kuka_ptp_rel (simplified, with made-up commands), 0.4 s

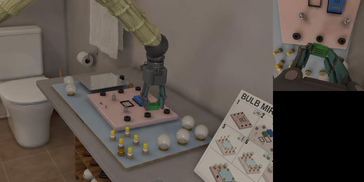R joints 133 29 17 93 -43 -51 -55, 805 -345 111, 1 0 -100, 97 -23 1, 49. Torso joints 567. Camera 149 -1360 652, 46 80 -38, 88 -48 4

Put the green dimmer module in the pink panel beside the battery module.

PTP_REL {A1 2.15, A2 -11.02, A3 -4.61, A4 3.61, A5 11.93, A6 6.42, A7 33.22}
GRIP(40.6)
